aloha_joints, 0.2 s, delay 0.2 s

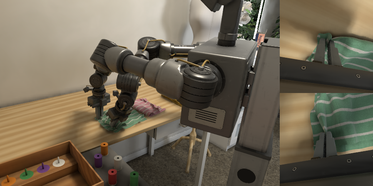R joints 92 -23 -112 84 -84 -20 37, 490 83 811, 48 -14 -87, -29 -96 -1, 2. L joints 96 -7 -129 59 -58 24 -33, 610 36 795, 0 0 -100, -25 -97 0, 8. Torso joints 666. Base. Camera -92 891 1392, 44 -81 -39, -87 -49 4
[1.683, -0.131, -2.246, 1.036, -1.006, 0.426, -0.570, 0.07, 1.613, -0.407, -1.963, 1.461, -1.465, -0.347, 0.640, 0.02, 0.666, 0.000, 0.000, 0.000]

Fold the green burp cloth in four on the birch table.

[1.722, -0.133, -2.237, 1.044, -1.024, 0.456, -0.577, 0.06, 1.671, -0.390, -1.959, 1.511, -1.438, -0.281, 0.654, 0.00, 0.666, 0.000, 0.000, 0.000]
